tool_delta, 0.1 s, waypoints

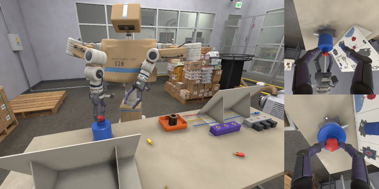R -219 365 583, 0 100 0, -12 0 -99, 36, tips 0 -25 145, 0 27 147. L -69 318 649, -45 82 -36, 63 0 -77, 63, tips 0 40 146, 0 -40 147. Base. Camera 540, 0 37 93, 100 0 0

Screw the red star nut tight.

R500500500500500500513t500492500i500507500 L500500500500500500499t500500500i500500500 B500500500
